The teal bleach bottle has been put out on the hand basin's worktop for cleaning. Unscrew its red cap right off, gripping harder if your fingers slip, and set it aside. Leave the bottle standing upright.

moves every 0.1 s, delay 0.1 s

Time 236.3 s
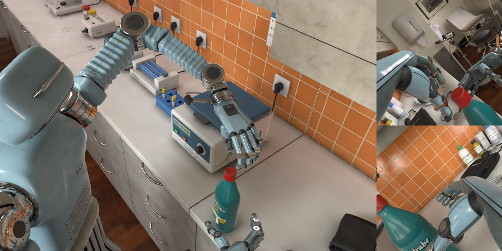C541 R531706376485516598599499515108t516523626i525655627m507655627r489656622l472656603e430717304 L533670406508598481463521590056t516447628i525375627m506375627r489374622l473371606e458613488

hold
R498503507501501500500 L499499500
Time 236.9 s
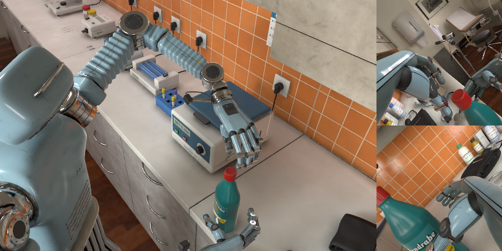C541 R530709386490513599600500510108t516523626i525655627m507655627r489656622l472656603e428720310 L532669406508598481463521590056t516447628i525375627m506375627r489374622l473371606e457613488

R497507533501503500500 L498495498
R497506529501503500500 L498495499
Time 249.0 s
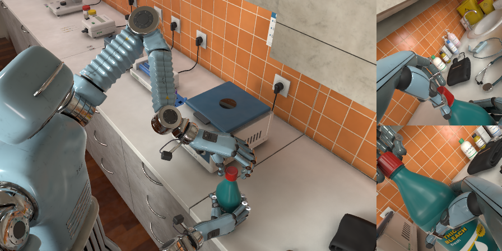C541 R529712403496510599600499505067t516550629i525633628m506635627r489637623l473649608e427723322 L531679400518598494407519532047t516443628i525380628m506380628r489379623l472377606e465605478

L501499502499532499500
L501499502499531499500
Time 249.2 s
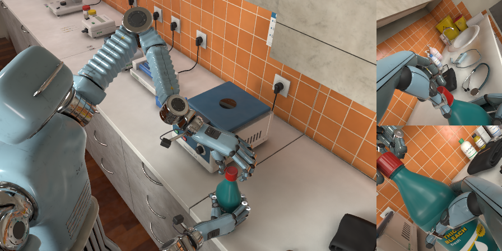C541 R529712403496510599600499504067t517550629i525633628m506635627r489637623l473649608e427723322 L531679400517598490418520554046t516442628i525380628m506380628r489379623l472377606e460608484

L501499501499528500500
L502498501499524500500
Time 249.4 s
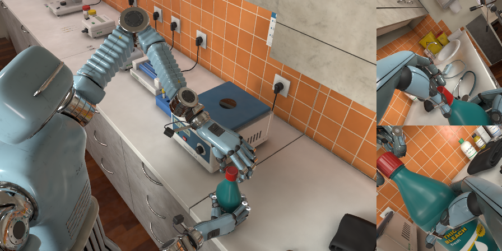C541 R529712403496510599600500504067t517550629i525633628m506635627r489637623l473649608e427723322 L531679400514598486432520570046t516442628i525380628m506380628r489379623l472377606e458608485

L502498501499519500500
L502499501499517500500m500501499
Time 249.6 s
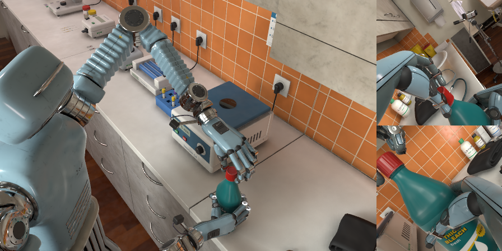C541 R529712403496510599600500504067t517550629i525633628m506635627r489637623l473649608e427723322 L531679400512598483443520580046t516442628i525380628m506380628r489379623l472377606e459607484

L501499501500518500500e510504494
L501499501500515500500t500501500i500512500m500512500r500512500l500511500
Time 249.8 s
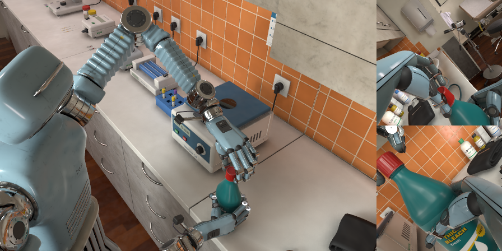C541 R529712403496510599600499504067t517550629i525633628m506635627r489637623l473649608e427723322 L531679400510598482455521587045t516442628i525380628m506380627r489379623l472377606e461607483

L500500502500508500500t500498500i500502500m500501500r500506500l500506500
L500500502500503500500t500496500
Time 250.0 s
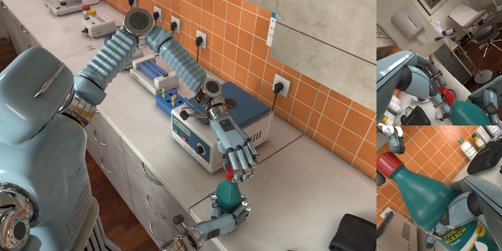C541 R529712403496510599600500504067t517550629i525633628m506634627r489637623l473649608e427723322 L531679400508598481461521590039t516442628i525387628m506387628r489387623l472385606e462608482

L499500502500502500500t500492499i500500499m500499499r500502500l500502500e500504503
L499500501500497500500
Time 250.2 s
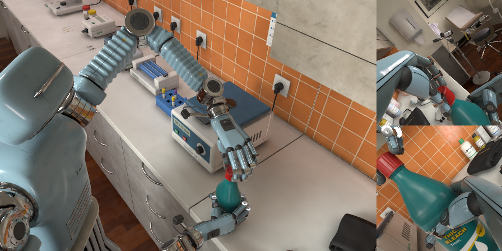C541 R529712403496510599600499504067t517550629i525633628m506635627r489637623l473649608e427723322 L531679401508598481463521590038t516438627i525384628m506383627r489386623l472384606e462609483

L499500500500487500500t500495499
L498499499500480500500t500495499i499504499m500503500r500503500l500502500
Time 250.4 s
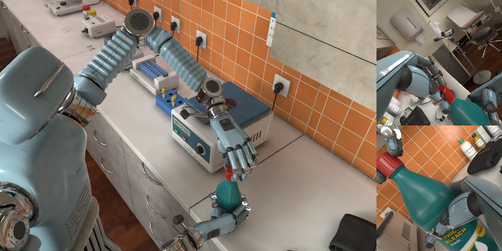C541 R529712403496510599600500504067t517550629i525633628m506634627r489637623l473649608e427723322 L531679401509598482455521587033t516435627i525386627m506385627r489389623l472386606e460609484

L498499498500478500500t501494499i499505499m500503500l500503500
L499499499500479500500t501494500i499506500m500504500r500503500
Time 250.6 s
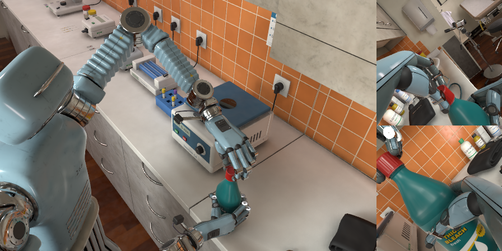C541 R529712403496510599600499505067t517550629i525633628m506634627r489637623l473649608e427723322 L530679401512598483441521578031t516434626i525386627m506386627r489390623l472388606e458608485

L498499499500483500500t501493500i500507500m500504500l500502500
L498499499500482500500t501493499r500502500
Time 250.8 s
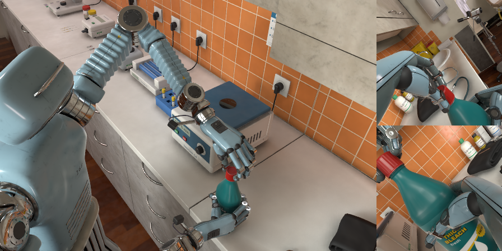C541 R529712403495510599600499505067t517550629i525633628m506634627r489637623l473649608e427723322 L530679401514598485431521569030t516433627i525387627m506387627r489392623l472389606e457607486

L499500498500477500500t501491498i499509499m500506499r500503500l500503500e506502498
L498500497501472500500t501490498
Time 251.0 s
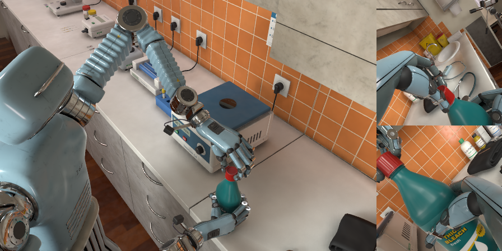C541 R529712403496510599600499505067t517550629i525633628m506634627r489637623l473649608e427723322 L530679400517598488420521556030t516433627i525387627m506387627r489393623l472390606e458608485

L498500497501469500500i499509498m500506499
L499500496500467500500t501489498i499510498
